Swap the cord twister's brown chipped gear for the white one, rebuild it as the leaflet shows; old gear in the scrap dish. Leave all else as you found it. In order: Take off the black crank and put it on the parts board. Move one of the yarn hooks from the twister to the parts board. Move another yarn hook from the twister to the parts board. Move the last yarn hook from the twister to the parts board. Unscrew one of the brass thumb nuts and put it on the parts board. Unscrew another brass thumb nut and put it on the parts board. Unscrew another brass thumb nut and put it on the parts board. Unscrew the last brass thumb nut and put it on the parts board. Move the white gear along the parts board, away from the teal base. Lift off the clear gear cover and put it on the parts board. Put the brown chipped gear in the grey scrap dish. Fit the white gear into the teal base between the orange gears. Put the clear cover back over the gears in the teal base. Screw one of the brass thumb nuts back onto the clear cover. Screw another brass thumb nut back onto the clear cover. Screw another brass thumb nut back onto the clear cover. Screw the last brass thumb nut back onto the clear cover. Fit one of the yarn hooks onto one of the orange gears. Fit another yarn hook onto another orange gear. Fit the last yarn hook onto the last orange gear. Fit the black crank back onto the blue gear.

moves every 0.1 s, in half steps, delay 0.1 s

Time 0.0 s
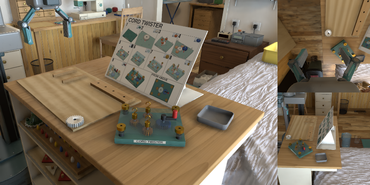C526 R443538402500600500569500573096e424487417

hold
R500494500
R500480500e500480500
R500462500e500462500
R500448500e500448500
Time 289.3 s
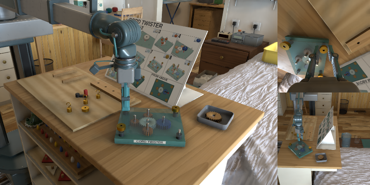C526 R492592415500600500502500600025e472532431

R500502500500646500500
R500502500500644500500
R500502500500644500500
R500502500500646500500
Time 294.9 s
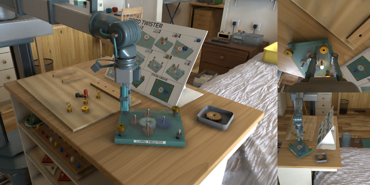C526 R492592415500600500524500597023e472533431

R500500500501646502500
R500500500500646500500
R500500500500646500500
R500500500500646500500
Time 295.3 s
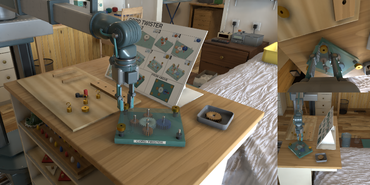C526 R492592415500600500591500541023e472533431

R500500500500646500500
R500500500500646500500
R500500500500646500500
R500500500500644500500
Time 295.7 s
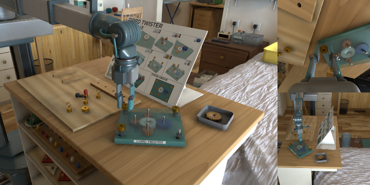C526 R492592415500600500589500455023e472533431

R500500500501644502500
R500500500501630502537
R500500500501548502500
R500500500500452500500
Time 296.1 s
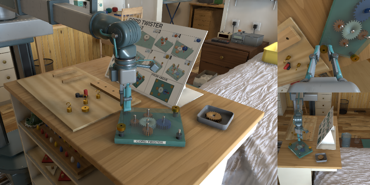C526 R491592415500600500523500403023e472533431

R500500500500384500500
R500500500500360500500
R500500500500356500500
R500500500500356500500
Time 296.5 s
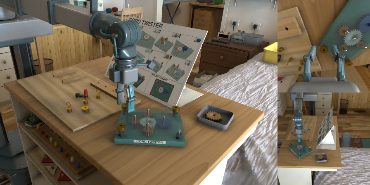C526 R491592415500600500564500424056e472533431

R500500500500354500500
R500500500500354500500
R500500500500354500500
R500500500500354500500
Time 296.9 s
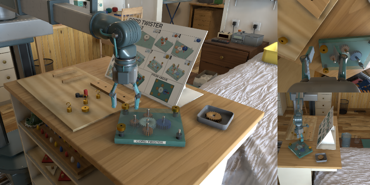C526 R491592415500600500600500503060e472533431

R500500500501354502500
R500500500501354502500
R500500500500354500500
R500500500502356499500
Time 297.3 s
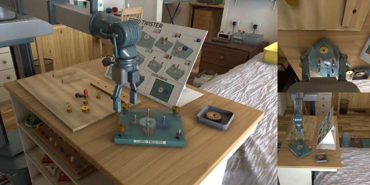C526 R491592415499600500560500580060e472533431

R500500500502356499500
R500500500500354500500
R500500500500354500500
R500500500500354500500
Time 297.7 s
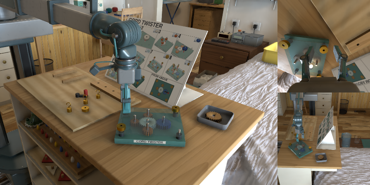C526 R492592415500600500476500597060e472533431

R500500500500354500500
R500502500500354500500
R500500500500356500500
R500500500500356500460
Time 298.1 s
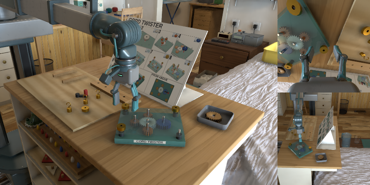C526 R491592415500600500409500541060e472533431

R500500500502354499460
R500500500502362499460
R500500500500404500460
R500500500500452500460
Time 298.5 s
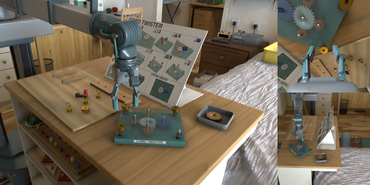C526 R491592415500600500410500456050e472533430

R500500500500484500463
hold
hold
hold
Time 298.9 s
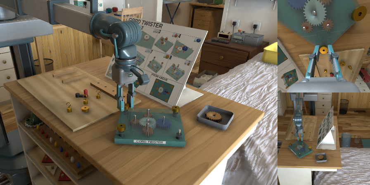C526 R492592415500600500422500437025e472533431

hold
R500500500500550500500
R500500500500600500500
R500500500500636500500
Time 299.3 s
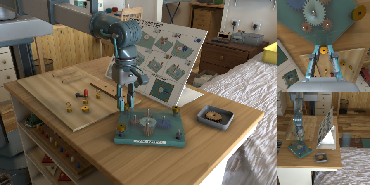C526 R492592415500600500418500443024e472533431

R500500500500644500500
R500500500498646501500
R500500500498646501504
R500500500498646501500
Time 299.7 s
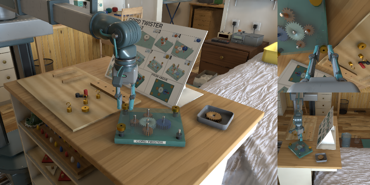C526 R492592415500600501403500525024e472533430

R500500500500646500500
R500500500500646500500
R500500500500646500500
R500500500500646500500
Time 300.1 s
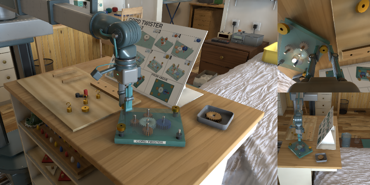C526 R492592415500600500459500591024e472533431

R500500500500646500500
R500500500500644500500
R500500500500644500500
R500500500501646502500
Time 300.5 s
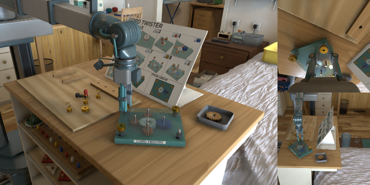C526 R492592415500600500545500589025e472533431

R500500500501646502500
R500500500501646502500
R500500500498646501500
R500500500499646503500
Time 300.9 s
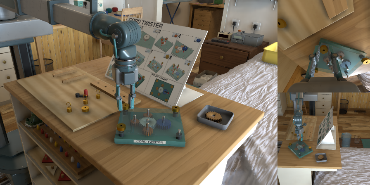C526 R492592415500600501598500520025e472533430

R500500500499646503500
R500500500500646500500
R500500500500646500500
R500500500500646500500
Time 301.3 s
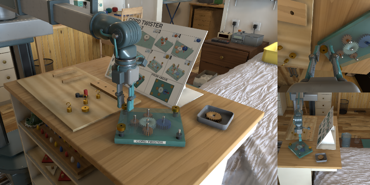C526 R492592415500600500577500436025e472533431

R500500500500630500535
R500500500500546500500
R500500500500452500500
R500500500500386500500
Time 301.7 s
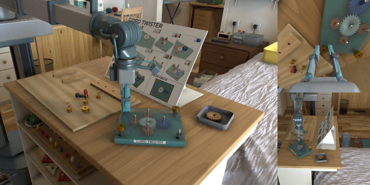C526 R492592415500600500516500401025e472533431

R500500500500360500500
R500500500500354500500
R500500500500354500500
R500500500500354500500
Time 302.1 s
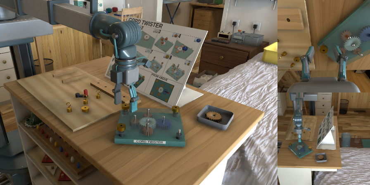C526 R492592415500600500580500440060e472533431

R500500500500354500500
R500500500500354500500
R500500500500356500500
R500500500500356500500
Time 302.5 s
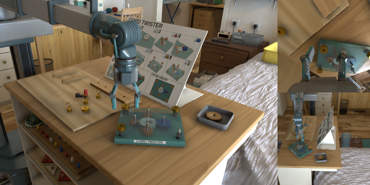C526 R492592415500600500597500525060e472533431

R500500500501354502500
R500500500501354502500
R500500500500354500500
R500500500502354499500
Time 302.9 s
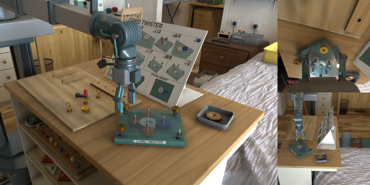C526 R491592415499600500541500591060e472533431

R500500500502354499500
R500500500500356500500
R500500500500356500500
R500500500500354500500
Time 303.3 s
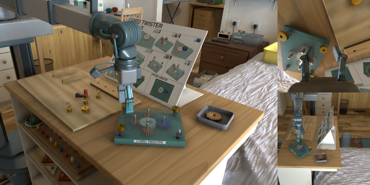C526 R492592415500600500454500589060e472533431

R500500500500354500500
R500500500500354500500
R500500500500354500460
R500500500502354499460
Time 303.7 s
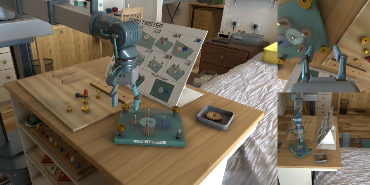C526 R491592415500600500402500520060e472533431

R500500500502364499460
R500500500500404500460
R500500500500452500460
R500500500500484500470
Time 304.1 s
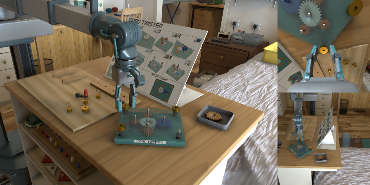C526 R491592415500600500418500443030e472533430

hold
hold
hold
hold
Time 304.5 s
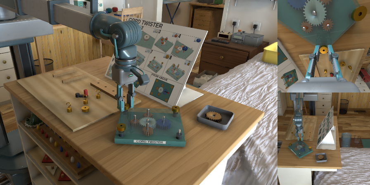C526 R492592415499600500422500437024e472533431

R500500500500550500500
R500500500500598500500
R500500500500632500500
R500500500500640500500
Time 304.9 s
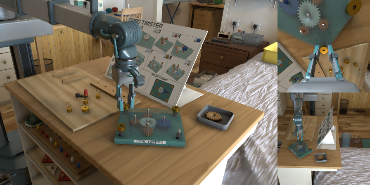C526 R492592415500600500409500459024e472533430

R500500500498644501500
R500500500498644501500
R500500500498644501500
R500500500500642500500
